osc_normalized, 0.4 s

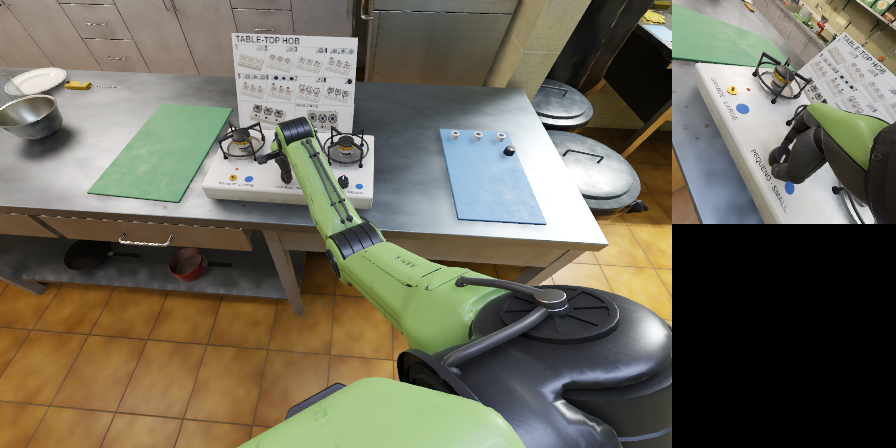R 706 -159 95, 0 0 -100, 100 -1 0, 16, tips 15 24 124, 15 66 125, 7 45 63, -10 43 55. Base. Head -26 54. Camera 116 -32 672, 52 -25 -81, -44 -90 0

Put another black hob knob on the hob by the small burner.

[0.001, -0.001, -0.051, 0.000, 0.000, 0.000, 0.98, 0.000, 0.000, 0.000, 0.000, 0.000, 0.000, 0.000, 0.000, 0.000, 0.000, 0.000, 0.000, 0.000, 0.000, 0.000, 0.000, 0.000]
